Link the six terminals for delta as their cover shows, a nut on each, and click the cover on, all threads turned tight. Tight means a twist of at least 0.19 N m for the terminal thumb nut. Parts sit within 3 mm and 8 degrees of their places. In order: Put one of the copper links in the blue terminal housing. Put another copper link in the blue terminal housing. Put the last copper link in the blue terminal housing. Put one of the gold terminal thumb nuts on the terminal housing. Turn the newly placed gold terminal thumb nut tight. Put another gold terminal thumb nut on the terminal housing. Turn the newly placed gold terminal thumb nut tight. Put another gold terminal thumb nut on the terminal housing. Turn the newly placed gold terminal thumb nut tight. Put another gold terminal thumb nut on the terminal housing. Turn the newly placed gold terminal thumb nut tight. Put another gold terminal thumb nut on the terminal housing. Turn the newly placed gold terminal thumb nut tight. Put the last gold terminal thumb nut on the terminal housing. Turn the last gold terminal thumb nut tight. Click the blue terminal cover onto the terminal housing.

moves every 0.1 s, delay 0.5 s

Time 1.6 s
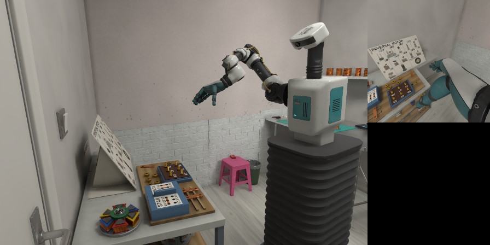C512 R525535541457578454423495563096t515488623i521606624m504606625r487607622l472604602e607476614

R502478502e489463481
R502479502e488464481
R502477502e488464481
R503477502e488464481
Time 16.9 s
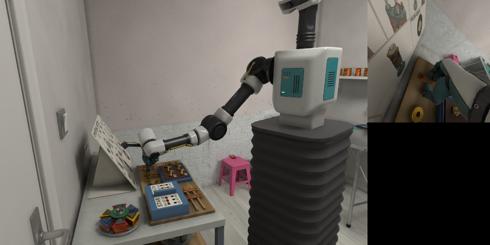C512 R454616518505600500490500599006t517531606i518561607m506543574r490540566l479539559e533561509

R502479500500498500500i501493497m500500497r500500497l501501498
R503473500500494500500
R506469499499482500500t500507497m500500497r500501497l500500498
R511471498499469500500
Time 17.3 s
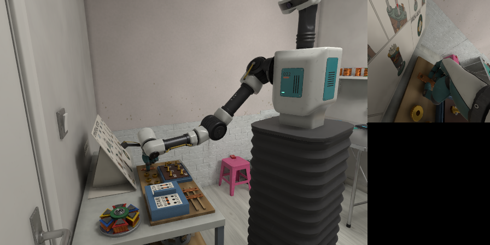C512 R454615517505600500490500599005t518532606i518561608m506543570r490540562l479539556e533561509

R515477497498457500500
R517483496498451500500m500501498r500501498l500501499
R517489496498448500500
R517492495497446500500
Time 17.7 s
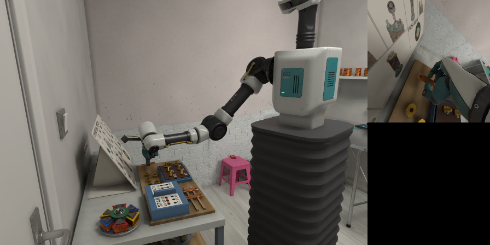C512 R454607517505600500485501599005t518532607i518561608m506543567r490540559l479540554e534562511

R517495495497445500500m500501499r499501499l500501499
R517496495497445500500
R516497494497446500500
R516498494497446499500
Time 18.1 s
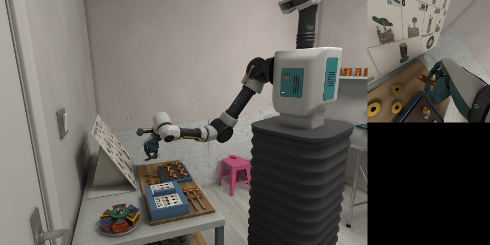C512 R459600517505600501434503575005t518532607i518560608m506544564r490541557l479541552e545569525

R516499494497446499500
R516498494497447499500
R514498495496452499500
R511497496497458499500
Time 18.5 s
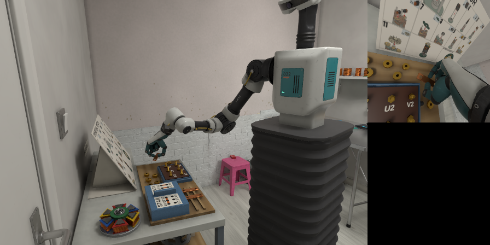C512 R465598515504600501401504513006t518532607i518560608m506545563r490542556l478542551e554566552

R509498497497463500500
R508498497498465500500
R509498497498465500500
R510498497498464499500
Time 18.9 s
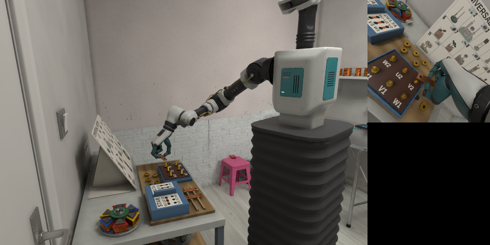C512 R472598513505600502417505445006t518532607i518560608m506545563r490542556l478542551e551542577

R512498496498460499500
R513499495498456499500
R512502495498460500500
R509507496498470500500
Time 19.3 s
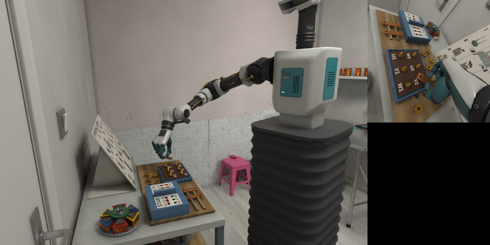C512 R476599512504600501454503411006t518532607i518560608m506545563r490542556l478542551e544526582

R506506498499483500500
hold
R501499500
hold
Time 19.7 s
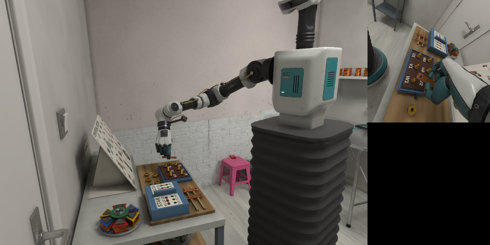C512 R480599511505600501505501400006t518532607i518560608m506545563r490542556l478542551e542535575

hold
hold
hold
hold
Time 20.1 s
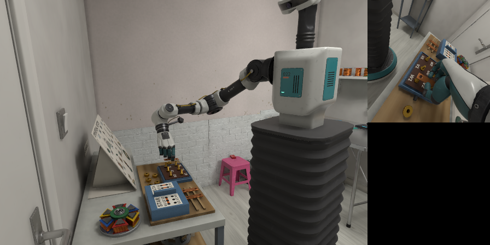C512 R482601510504600500526499404006t518532607i518560608m506545563r490542556l478542551e541543568

R500499499
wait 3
R500501501500500497500
R500503502500500495500
hold
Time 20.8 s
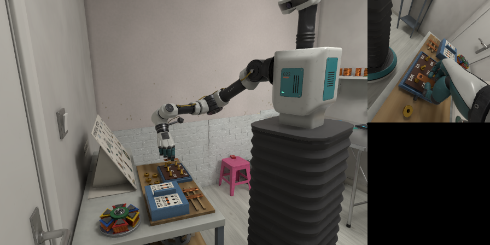C512 R482601510504600500526499403006t518532607i518560608m506545563r490542556l478542551e541544568

hold
R501500499
R501502499
R501504499
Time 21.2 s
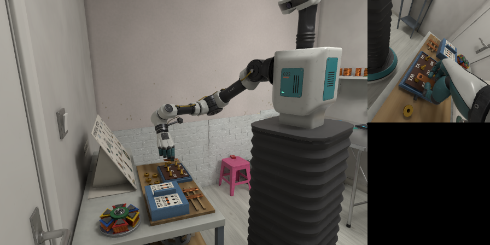C512 R482602511507600500526499403006t518532607i518560608m506545563r490542556l478542551e540544567

R501504500
R501503500
R501502499
hold
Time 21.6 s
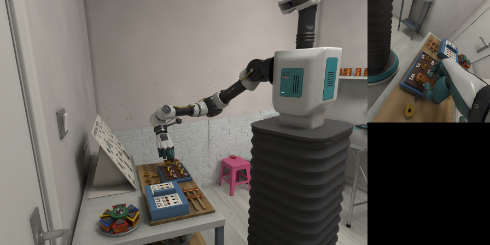C512 R482603511509600500526498403006t518532607i518560608m506545563r490542556l478542551e540546565

hold
R501498500
hold
hold
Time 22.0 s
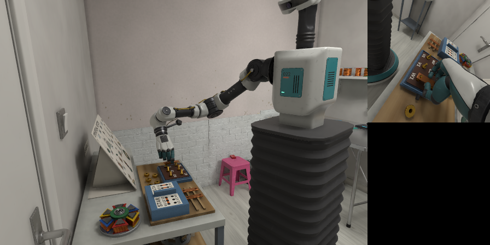C512 R482604511509600500526498403006t518532607i518561608m506545563r490542556l478542551e540547564

R501501500500500502500
R502504500500500503500
R502505500500500504500
R502505499
R502504499
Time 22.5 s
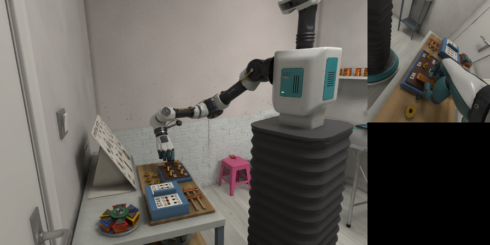C512 R482605511509600500526498403006t518532607i518561608m506545563r490542556l478542551e540548564

R501503499
R501501500500500501500
hold
hold
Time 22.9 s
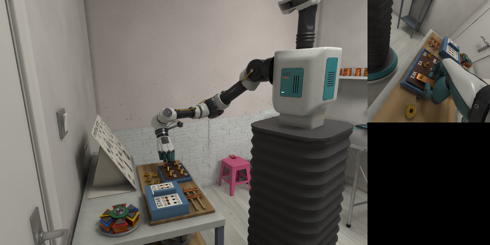C512 R482607511505600500526499403006t517532607i518561608m506545563r490542556l478542551e541548565

hold
Rt501503498i500497498
Rt499500500i500499500
Rt500498500i500502500
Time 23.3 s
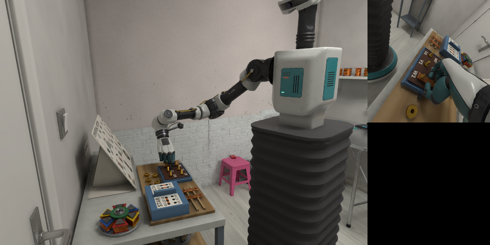C512 R482608511504600500526499403006t517532607i518561608m506545563r490542556l478542551e542549565

Rt500495501i500504500
Rt500495500i500505500
Ri499504500m500499505r500500503l501498502
Rt500499499m500498507r500499504l500499503
Rm500498507r500498507l501498506
Rm500500506l500499503
Rm500500505r500500504l501498503
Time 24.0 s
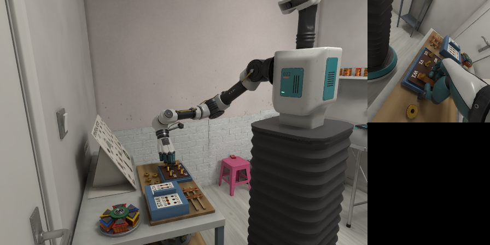C512 R482608511504600500526499403010t517529607i518563608m506545563r490542556l478542551e542549565

Rr500500502l501499503
Rr500500502
Rr500500502
hold
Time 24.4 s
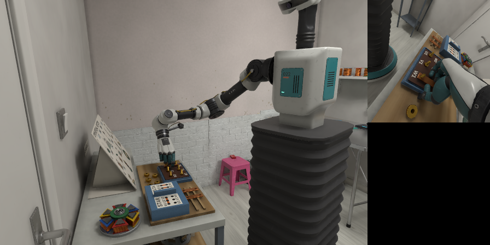C512 R482608511504600500526499403013t517527606i517566608m506543570r490541562l478540556e542548565

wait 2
R501496499
R501493499
R501489499
R501486499
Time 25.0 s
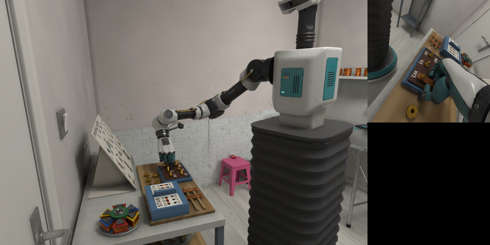C512 R482608511504600500526499403013t517527606i517566608m506543574r490540566l479539559e542548565

R501484499
R501483499
R501486499
R501491499
hold
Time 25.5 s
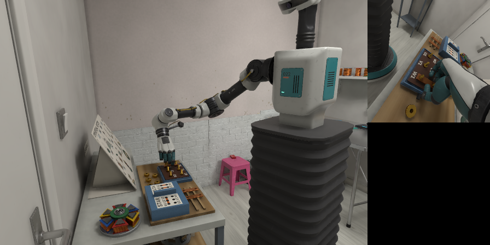C512 R482606511504600500526499403013t517527606i517566608m506543574r490541566l479539559e542547566

hold
hold
R503489494t499490501i499512499
R506481486501500501500t498485509i498521513
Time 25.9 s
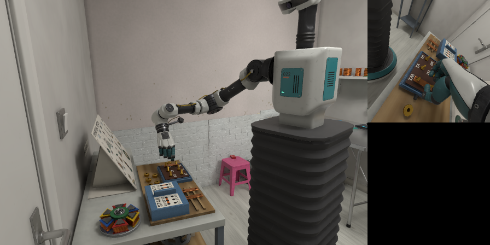C512 R482600511504600500526499403013t517527606i517566608m506543574r490541566l479539559e541543569

R512482469502500502500t498480516i498524517
R519491453502500503500t501483515
R524497441502500504500t500490509
R524498439503500505500t501496503
R524499438503500505500t500498501
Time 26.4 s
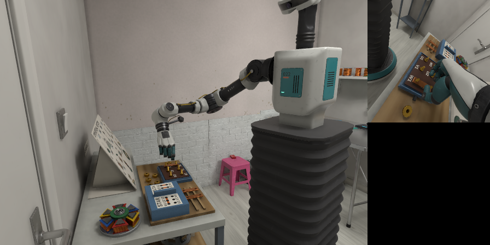C512 R482598510504600500526499403021t517522607i517573609m506543574r490540566l479539559e541542569

R524499438503500504500
R523501440503500504500t498499500
R522503444503500504500t499499500
R516511461502500503500
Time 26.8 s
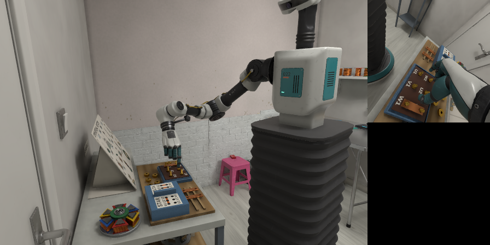C512 R489595492500600503526503403051t516502624i515593625m506543574r490540566l479539559e543551563

R510518479
R504515493
R502507499
hold
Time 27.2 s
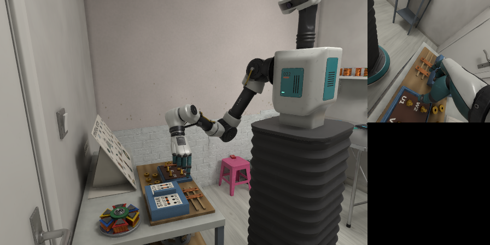C512 R498596470494600507526508404052t515501625i515593625m506543574r490541566l479539559e551572533

hold
hold
hold
R501505499
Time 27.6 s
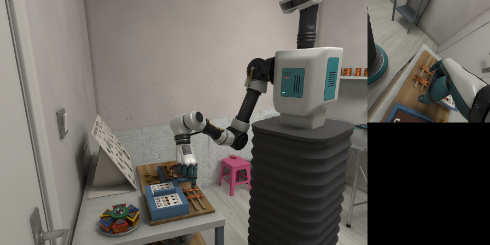C512 R501601461492599508525510404052t515501625i515593625m506543574r490541566l479539559e560577516

R500511500
R501514501
R501511500
R501508499
